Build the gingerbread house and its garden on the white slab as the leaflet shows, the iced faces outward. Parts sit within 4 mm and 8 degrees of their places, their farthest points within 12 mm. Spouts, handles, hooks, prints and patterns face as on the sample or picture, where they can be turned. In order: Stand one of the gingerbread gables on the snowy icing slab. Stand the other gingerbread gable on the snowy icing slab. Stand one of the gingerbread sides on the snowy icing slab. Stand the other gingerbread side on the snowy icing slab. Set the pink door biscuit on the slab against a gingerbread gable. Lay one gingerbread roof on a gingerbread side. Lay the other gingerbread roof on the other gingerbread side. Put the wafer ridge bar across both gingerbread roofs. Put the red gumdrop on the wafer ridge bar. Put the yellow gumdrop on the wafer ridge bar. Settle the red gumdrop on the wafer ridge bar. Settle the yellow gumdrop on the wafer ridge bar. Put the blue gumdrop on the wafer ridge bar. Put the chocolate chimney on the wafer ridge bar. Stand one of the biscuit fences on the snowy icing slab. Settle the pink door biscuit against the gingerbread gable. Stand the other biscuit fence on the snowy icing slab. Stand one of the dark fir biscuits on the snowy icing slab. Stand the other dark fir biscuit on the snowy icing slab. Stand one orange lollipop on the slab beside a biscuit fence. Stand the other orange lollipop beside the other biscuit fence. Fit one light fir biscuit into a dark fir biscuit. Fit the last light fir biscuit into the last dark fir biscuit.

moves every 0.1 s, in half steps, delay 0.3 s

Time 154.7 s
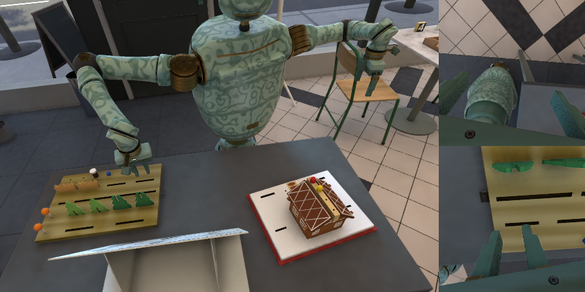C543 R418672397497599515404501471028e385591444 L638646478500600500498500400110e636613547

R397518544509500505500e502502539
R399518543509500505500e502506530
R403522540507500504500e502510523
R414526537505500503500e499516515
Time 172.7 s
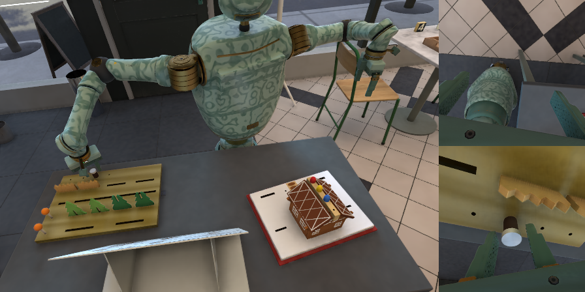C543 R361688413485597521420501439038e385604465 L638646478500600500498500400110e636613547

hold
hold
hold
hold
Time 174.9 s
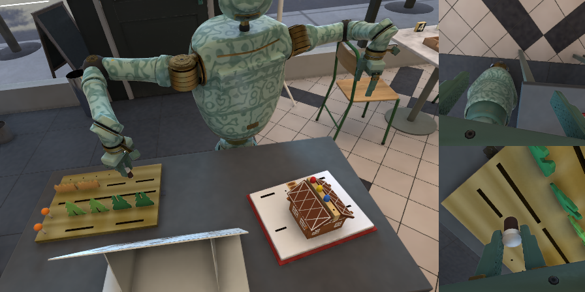C543 R407670396493600507473505404023e384599456 L638646478500600500498500400110e636613547

R591484468496462494500e509510421
R591486468498462495500
R592484469497462496500
R592484469499462497500
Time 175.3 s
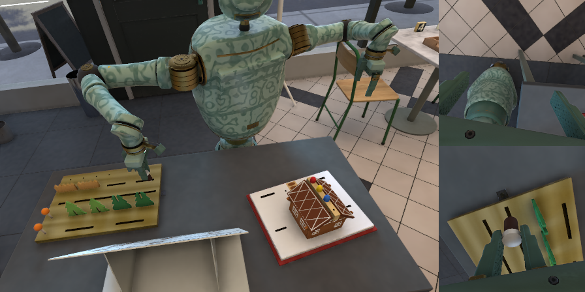C543 R429666388497600502505502400023e384601442 L638646478500600500498500400110e636613547

R592482471498462499500
R592482471498462499500
R591484472499462497500
R591484472499462497500
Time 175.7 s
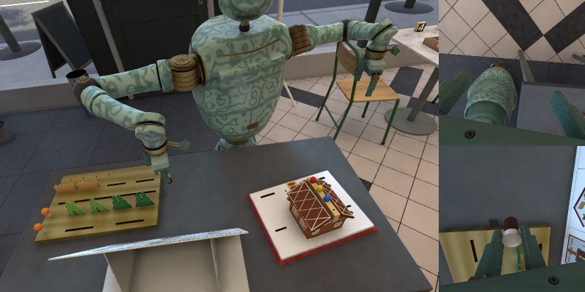C543 R446663382499600500530501404023e389603422 L638646478500600500498500400110e636613547

R591484472498464499500
R591484472498464499500
R591484472498462499500e576498431
R591484472498462499500
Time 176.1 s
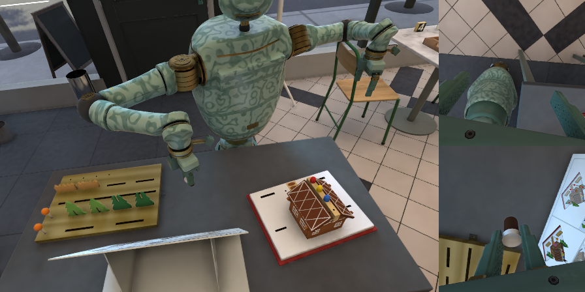C543 R468659375500600500559500419023e401606402 L638646478500600500498500400110e636613547

R592482473496462500500
R591484475496462500500
R591484475495462497500
R592484473493462496500
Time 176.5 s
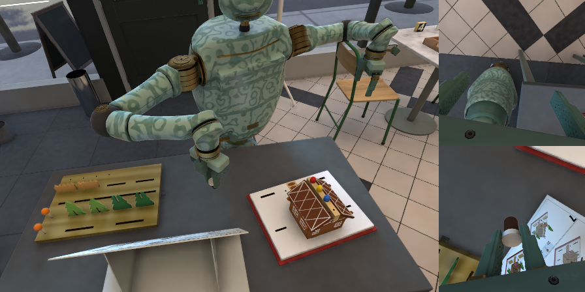C543 R486657369500600499577500436023e418606386 L638646478500600500498500400110e636613547

R591484472490464497500
R591484472490464497500
R592482473490464497500
R592482473490462497500
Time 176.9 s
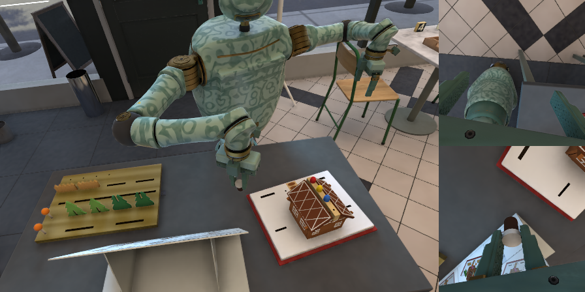C543 R508653363501600496593497464023e437606377 L638646478500600500498500400110e636613547

R592484473487462498500
R592484473487464498500
R591484472487464500500
R591484472487464500500
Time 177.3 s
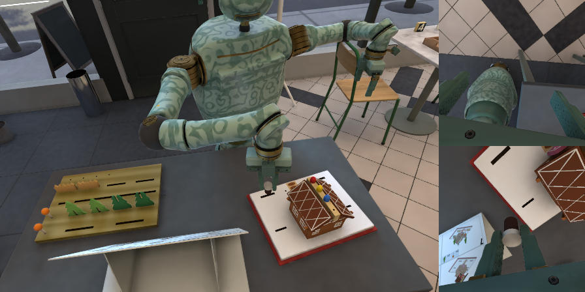C543 R528649357504599490599495491023e455607373 L638646478500600500498500400110e636613547

R592484473487464500500
R591486472488464501500
R588490473488466501500
R580498476487470500500
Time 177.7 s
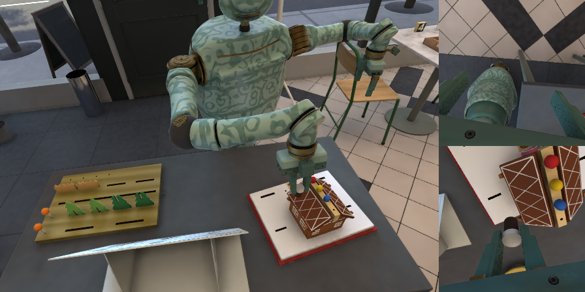C543 R549646351508598484598495519023e475607373 L638646478500600500498500400110e636613547

R551516484491480500500
R522530491494490499500
R505524494
hold
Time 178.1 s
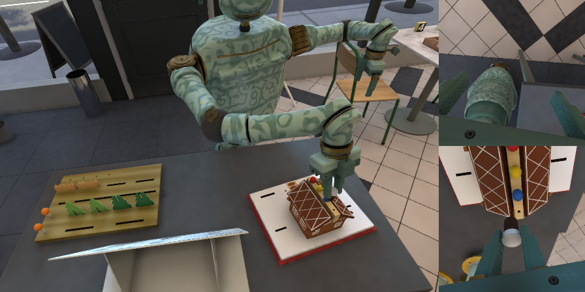C543 R568644346511597478590499543023e495607379 L638647478500600500498500400110e636613547

hold
hold
R498508499
R498518499
